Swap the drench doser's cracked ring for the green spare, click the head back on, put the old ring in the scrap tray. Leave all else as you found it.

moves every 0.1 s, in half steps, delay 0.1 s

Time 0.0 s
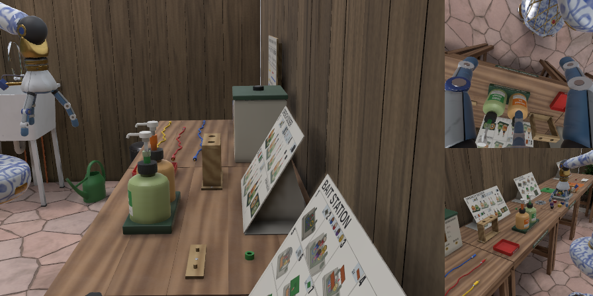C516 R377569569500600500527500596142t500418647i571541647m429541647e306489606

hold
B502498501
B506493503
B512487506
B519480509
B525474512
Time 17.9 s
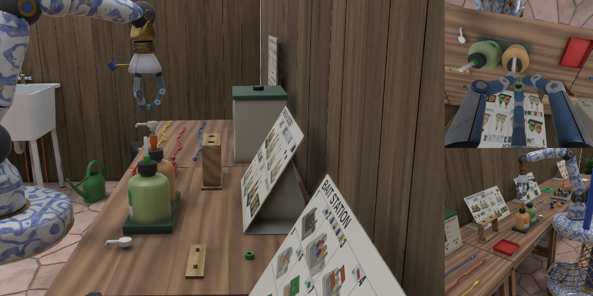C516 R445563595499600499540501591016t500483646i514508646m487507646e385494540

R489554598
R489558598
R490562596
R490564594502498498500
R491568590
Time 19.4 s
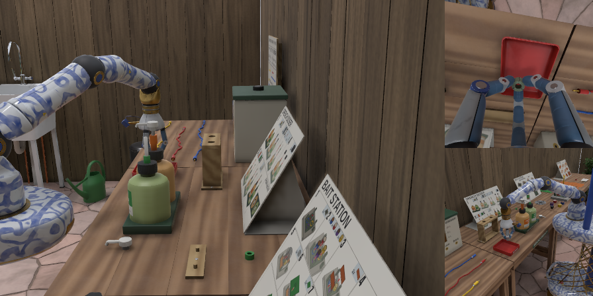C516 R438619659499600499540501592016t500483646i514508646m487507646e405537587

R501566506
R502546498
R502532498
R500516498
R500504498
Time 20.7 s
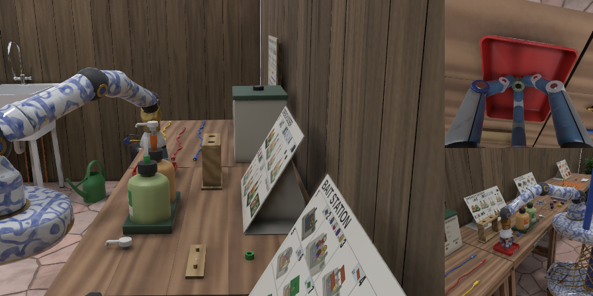C516 R438634661500600500540500592016t500483646i514507646m487507646e406546590

Rt500499500i499500500m501500500
Ri501501500m499500500
Rt500499500i501501500m498501500
Rt500499500i501501500m498501500
Rt500498500i502501500m497501500
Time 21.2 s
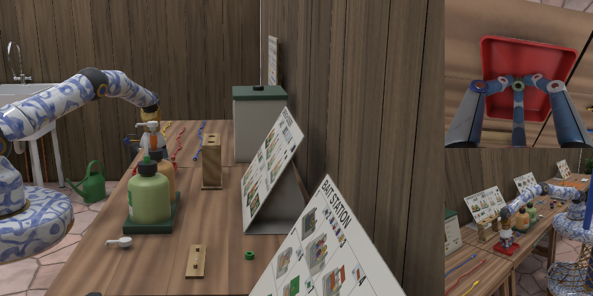C516 R438634661500600500540500592020t500481646i516509646m485508647e406546590

Rt500493500i506503500m492505500
Rt500494500i506504500m492505500
Rm495504500
hold
R500490500
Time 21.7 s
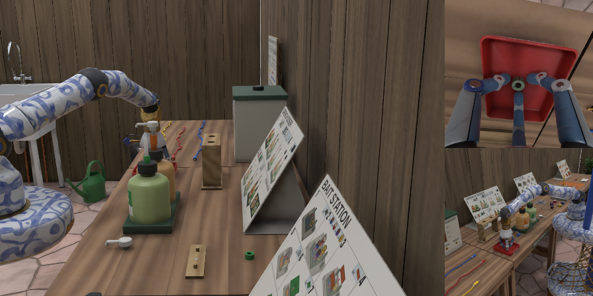C516 R438634661500600500540500592035t500474647i522512646m478513646e406546590

R500474500
R502452498
R505432497
R514416491
R530412476
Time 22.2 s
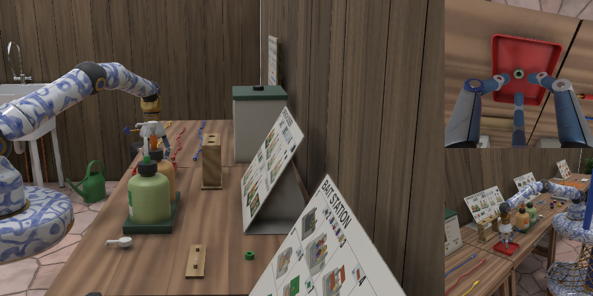C516 R439622660500600500540500592036t500474647i522513646m478513646e405542589

R545418461
R556424447
R561434435e526466452
R563442425e526466446
R560452419e522466445
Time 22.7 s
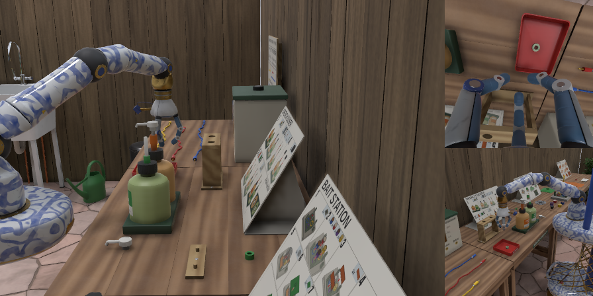C516 R453602647500600501540499592036t500474647i522513646m478513646e409532579

R560458413
R556466408
R555472405
R551476403
R550480400
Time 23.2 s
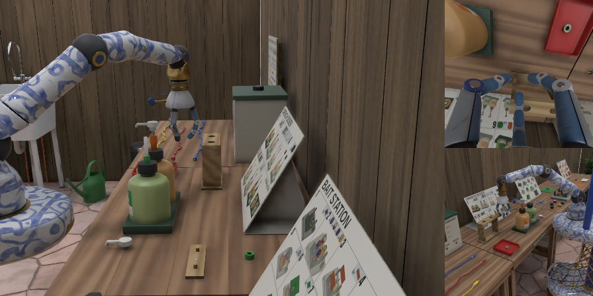C516 R468592623500600501540499592036t500474647i522513646m478513646e414522564

R548486400
R548490398
R546494397
R544496397
R543500397
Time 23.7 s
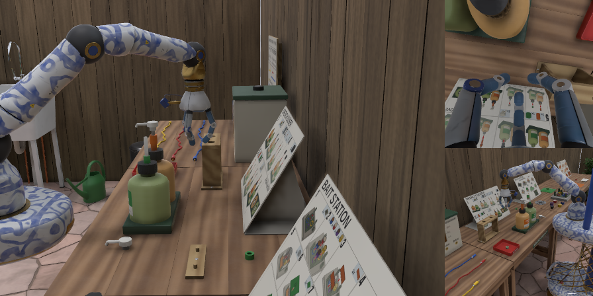C516 R481589595500600501540499592036t500474647i522513646m478513646e416516548

R541504394
R539508396
R539510396
R539512394
R539516394
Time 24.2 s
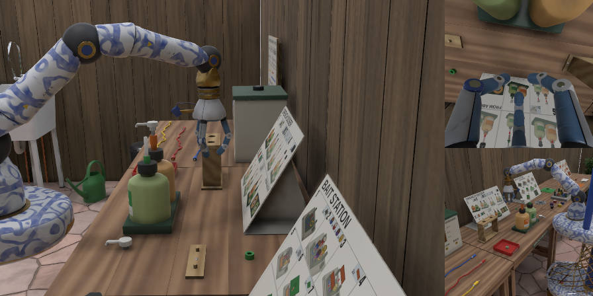C516 R492591567500600501540500592036t500474647i522513646m478513646e418515535

R537520395
R537524395
R534528397
R534532397
R534536399
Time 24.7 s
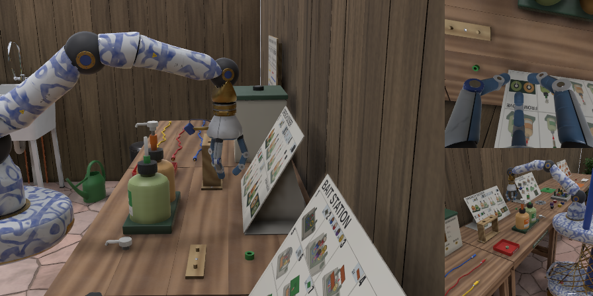C516 R501597538500600501540500592036t500474647i522513646m478513646e422520523

R531540400
R531546404
R530554408
R526562416
R522570427
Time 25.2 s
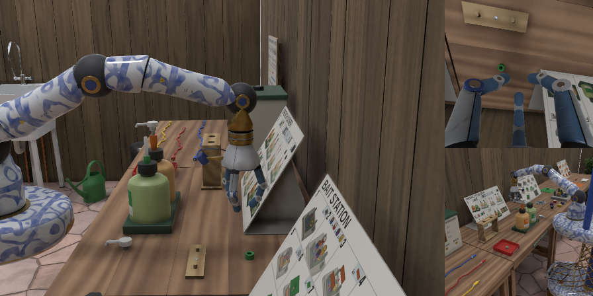C516 R509610512499600501540500592036t500474647i522513646m478513646e429532512

R518574445
R511570466
R505556485
R501540496
R500524500
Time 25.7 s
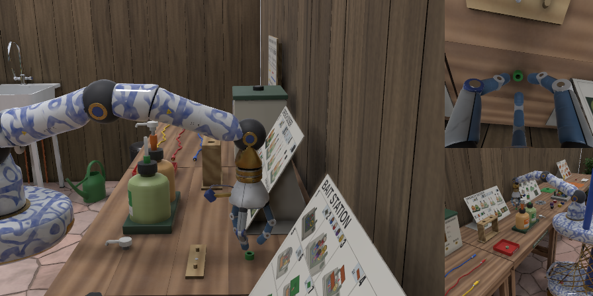C516 R513628502500600500540500592036t500474647i522513646m478513646e434546507

hold
hold
hold
R500502498
R502506498
R504508499
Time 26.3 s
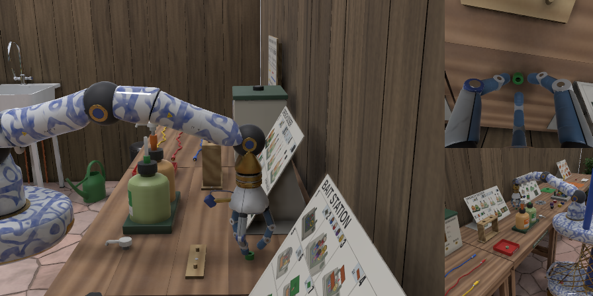C516 R513630502500600500540500592036t500474647i522513646m478513646e434546507

R504510499
R502510498
R500510500
R500510502
R500510500
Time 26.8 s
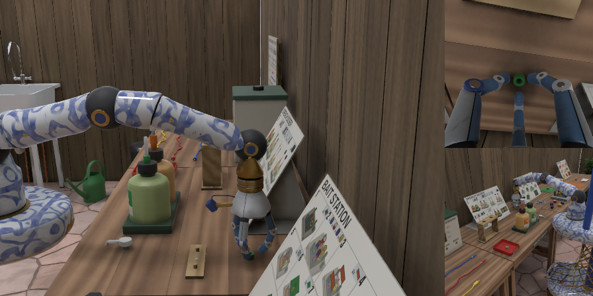C516 R513632501500600500540500592036t500474647i522513646m478513646e435549507

R500510500
R498510500
R498512500
R500512500
R500500500
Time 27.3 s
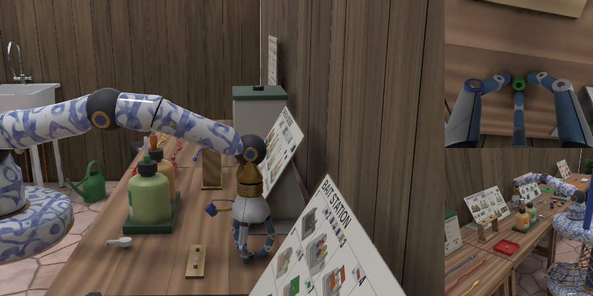C516 R513635501500600500540500592036t500474646i522513646m478513646e435550507

hold
hold
hold
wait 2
Rt500504500i497498500m503498500
Rt500505500
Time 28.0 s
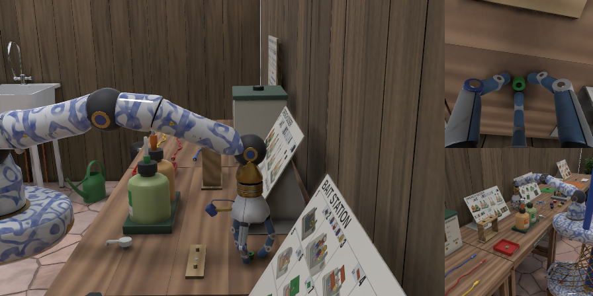C516 R513635501500600500540500592036t500474646i522513646m478513646e435550507

Rt500505500i496498500m504498500
Rt500505500i496498500m504498500
Rt500505500m504498500
Rt500505500i496498500m504498500
Rt500505500i496498500m504498500
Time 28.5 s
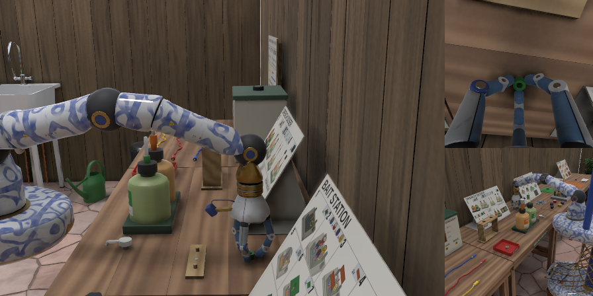C516 R513635501500600500540500592022t500482646i517510646m483510646e435550507

Rt500505500i496498500m504497500
Rt500501499i498499499m502499499
Rt500505497i493495496m507495496
Rt500510495i487492493m513492493
R500500498t500511494i486492492m515492492
R500490498
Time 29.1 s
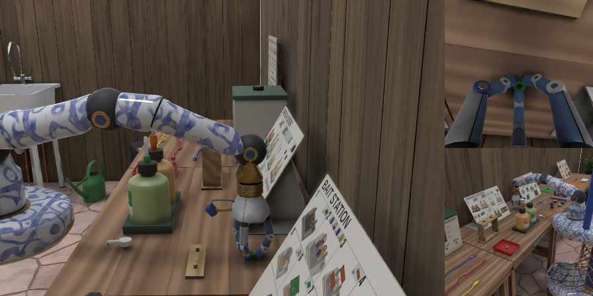C516 R513635501500600500540500592016t500485646i514508646m485509646e435550507

R500470500m514492492
R495448505t500510495
R481430514
R466422525
R451416539
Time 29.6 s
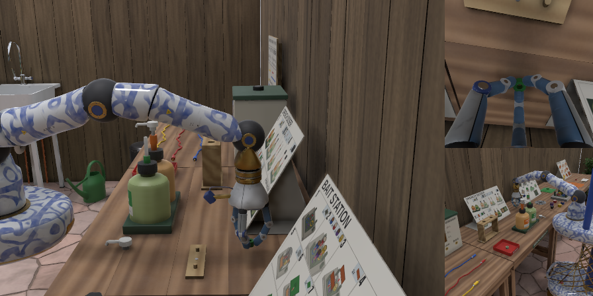C516 R512625503500600500540500592015t500486646i514508646m485509646e433542507

R441418545
R439418548
R437420548
R437420548
R437420548
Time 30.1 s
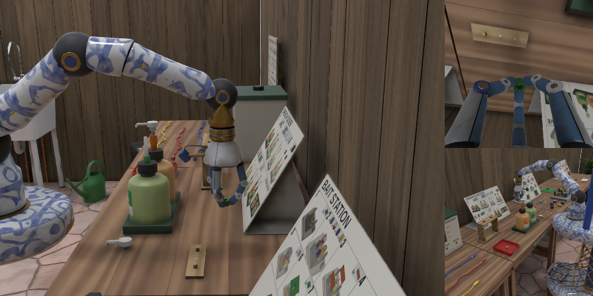C516 R497604514501600500540500592015t500486646i514508646m485509646e419518511

R436420550
R438422550
R436424550
R433426553
R433430553i486494493m514491492
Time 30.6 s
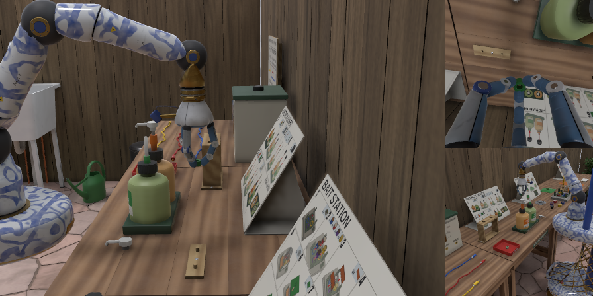C516 R480583528501600500540500592015t500486646i514508646m485509646e401502517

R431432555
R428438558
R425446562
R424460561
R429480556502502502500
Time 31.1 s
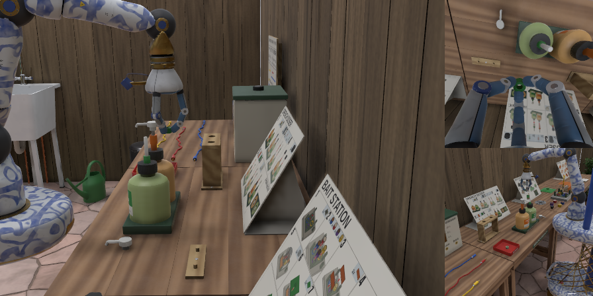C516 R462566543501600500540500592015t500486646i514508646m485508646e382492525

R441504545
R461524530
R480532518
R492530507
R500518500
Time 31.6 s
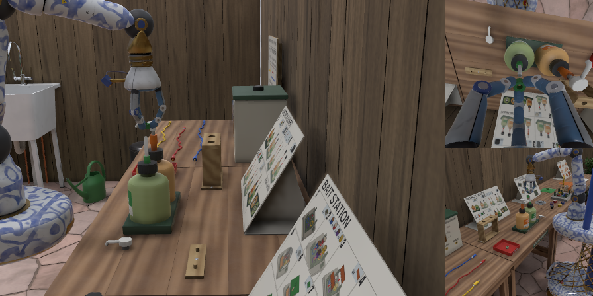C516 R448568553501600500540500591015t500486646i514508646m485508646e372490528

hold
R500502500
hold
Rt500509496i487493493m515492492
hold
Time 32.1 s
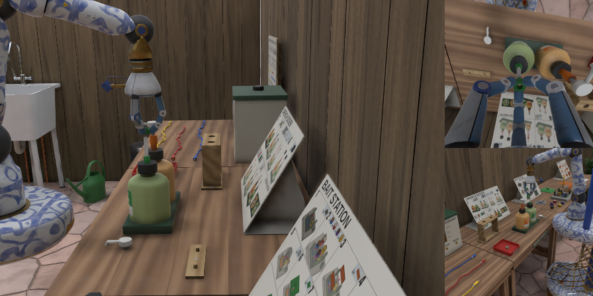C516 R448570554500600500540500591015t500486646i514508646m485508646e373490528

R498500500
R497504497
R497508497
R498510498
R500510500
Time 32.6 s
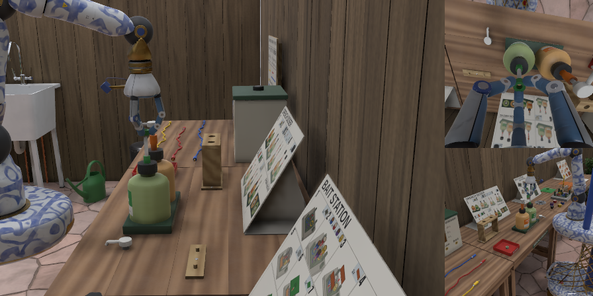C516 R448571553500600500540500591015t500486646i514508646m485508646e373490528

R500510500
R500510500
R500510500
R500508500
R500504500
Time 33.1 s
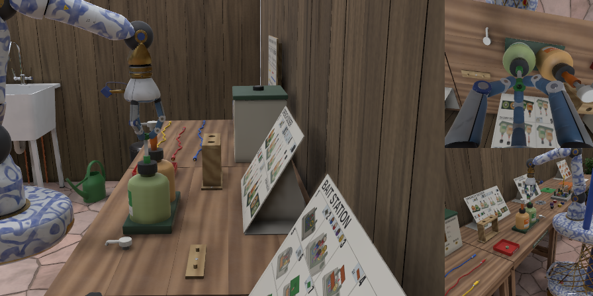C516 R448574553500600500540500591015t500486646i514508646m485508646e373490528

hold
hold
R500516500
R498532500
R498538500
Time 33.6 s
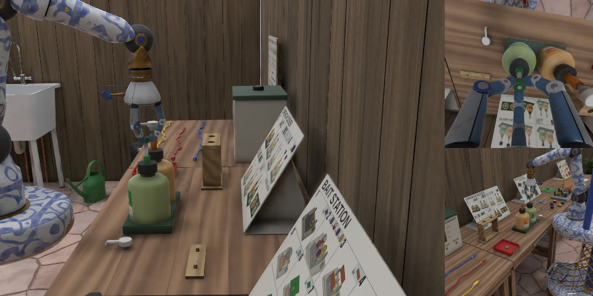C516 R448577553500600500540500591015t500486646i514508646m485508646e374490528

R500536500
R500532500
R500522500
R498510500
hold
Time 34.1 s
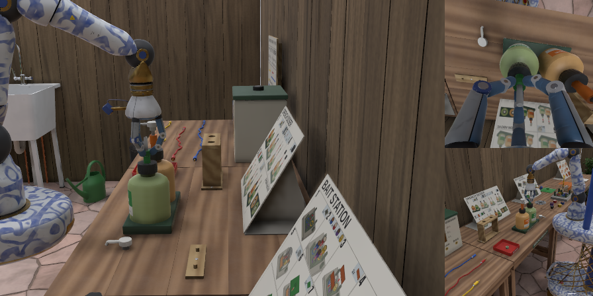C516 R448585553500600500540500591015t500486646i514508646m485508646e377491527

R500500500
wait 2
Rm516492491
Rt500505498i493497497m508496496
Rt500499500i499500500m500499500
Ri501500500m499500500
Rt500499500i501501500m499501500
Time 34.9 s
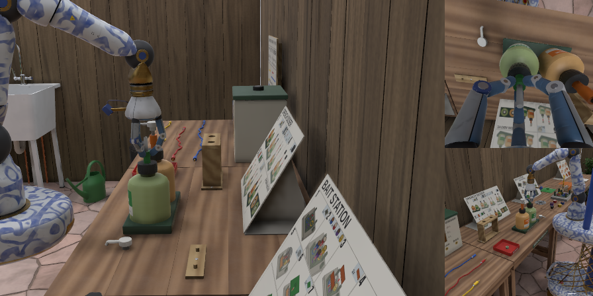C516 R448585553500600500540500591017t500485646i514508646m485509646e377491528

Rt500498500i502501500m499501500
Rt500497500i502501500m498501500
Rt500491500i507504500m493504500
Rt500488500i509505500m491505500
Rm493504500
hold
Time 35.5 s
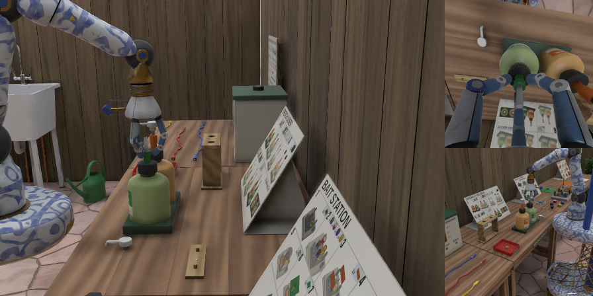C516 R448585553500600500540500591034t500475646i521512646m478512646e377491528

Ri502501500
hold
R500490500
R500476500
R500456500
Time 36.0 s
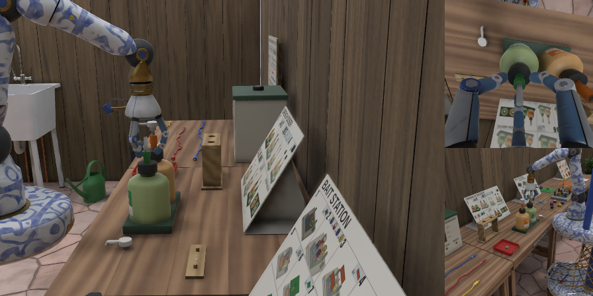C516 R448584553500600500540500591043t500470646i525515646m474515647e377491528

R500438500
R499430496
R498434489
R495452476
R490474459
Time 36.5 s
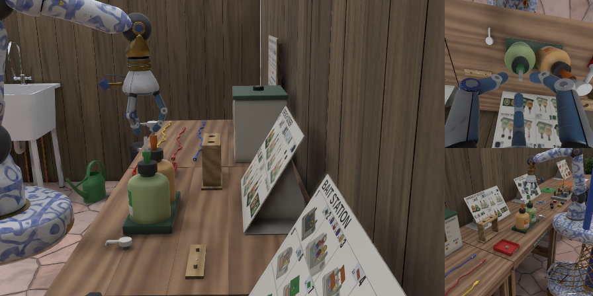C516 R447568552501600500540499592043t500470646i525515646m474515647e371489528

R483502443
R480532432
R480556430
R481574435
R482586443
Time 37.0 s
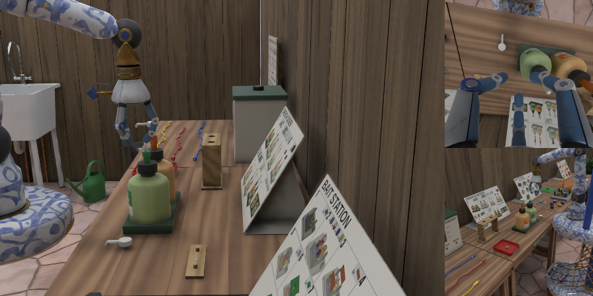C516 R443575536500600501540499592043t500470646i525515646m474515647e365489528

R484590452
R487592456
R488594461
R487598465
R488600469
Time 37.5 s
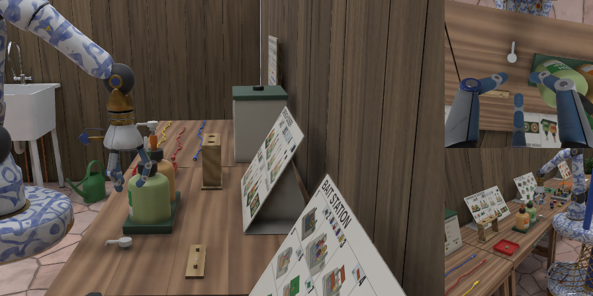C516 R439600523500600501540500592043t500470646i525515646m474515647e372490524

R491592476
R494578482
R496562491e544518477
R498544498
R500524500
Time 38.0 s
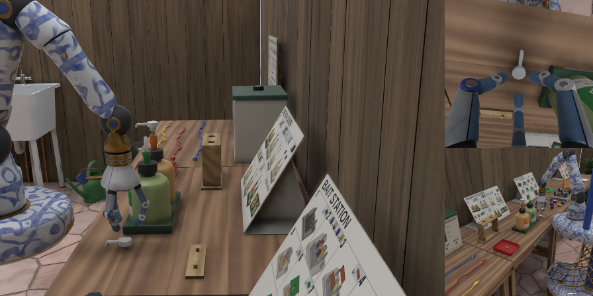C516 R438622518500600500540500592043t500470646i525515646m474515647e387494517

hold
hold
hold
R500520500
R498538502
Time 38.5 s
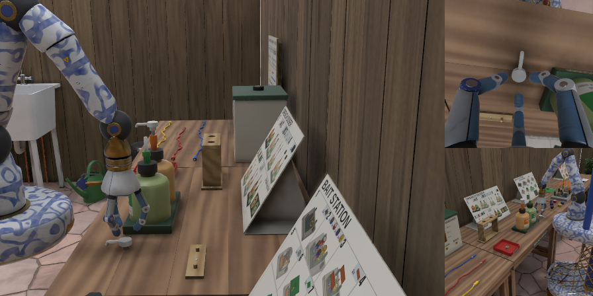C516 R438624518500600500540500591043t500470646i525515646m474515647e389496516

R498542502
R500532502
R500518500
hold
hold
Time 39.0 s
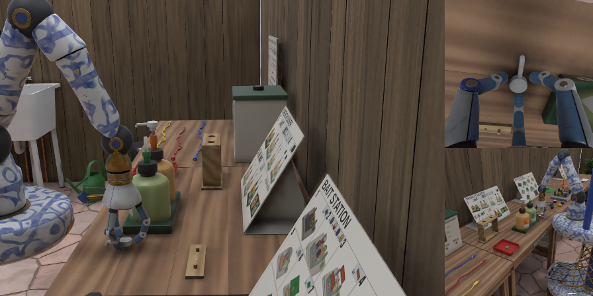C516 R438632518500600500540500591043t500470646i525515646m474515647e397499515

hold
Rt500502500i498499500m502499500
Rt500504500i496498500m504498500
Rt500504500m504498500
Rt500504500i496498500m504498500
Rt500504500i496498500m504498500
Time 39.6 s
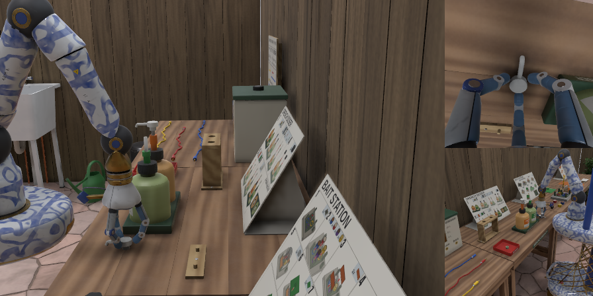C516 R438632518500600500540500591035t500474646i522513646m478513647e397499515

Rt500504500i496498500m504498500
Rt500504500i496498500m504498500
Rt500502500i496498500m500499500
Rt500504498i494496497m506496497
Rt500514493i482489490m519489489
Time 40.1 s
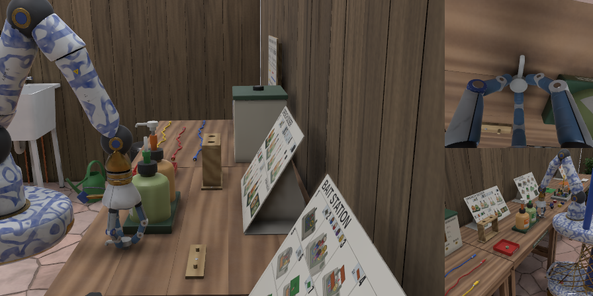C516 R438632518500600500540500591028t500478647i518511647m480511647e397499515

Rt500519491i478487486m525486485
hold
R500496500m522487487
R500478500t500517492
R500456500
